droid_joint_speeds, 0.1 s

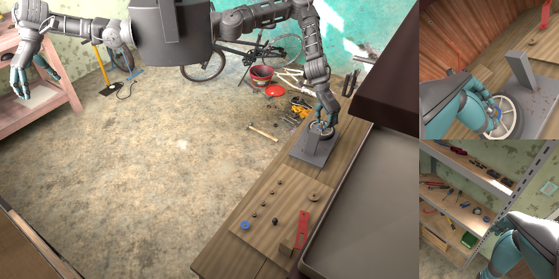R joints 2 105 28 120 87 -86 69, 454 -396 403, 9 12 -99, 85 -53 1, 96, tips 15 -12 123, 21 106 124, 4 106 125, -13 107 122. L joints 66 110 -87 117 58 -44 55, 391 589 93, -1 -1 -100, -87 -50 1, 24, tips 15 -28 125, 23 -67 125, 6 -66 125, -10 -40 66. Torso joints 463. Base. Camera 1237 128 882, -71 -1 -70, 5 100 -6

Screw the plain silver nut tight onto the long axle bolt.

[0.00, 0.00, 0.00, 0.01, 0.00, 0.00, 0.00, 0.00, 0.000, 0.000, 0.000, 0.000, 0.000, 0.000, 0.000, 0.000, 0.000, 0.000, 0.000, 0.000, 0.03, -0.39, 0.09, 0.10, -0.47, -1.42, 1.91, 0.75, 0.000, 0.000, 0.000, 0.000, 0.000, 0.000, 0.000, 0.000, 0.000, 0.000, 0.000, 0.000, 0.000, 0.000, 0.000, 0.00]
